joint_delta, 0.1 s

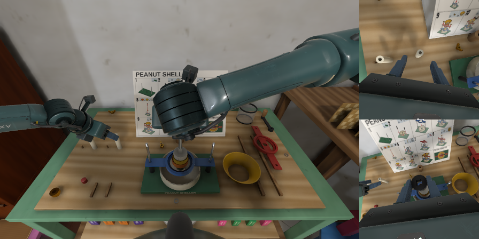R joints 110 15 -99 122 -119 91 109, 433 -2 276, 71 -1 -71, -1 -100 1, 37. L joints 103 60 -122 105 -106 41 32, 530 276 121, 46 -18 -87, -36 -93 0, 60. Torso joints 372. Base. Head 0 40. Camera 114 0 550, 77 0 -64, 0 -100 0

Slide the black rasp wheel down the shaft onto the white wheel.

R497500497501496499502498 B500500500 E500500
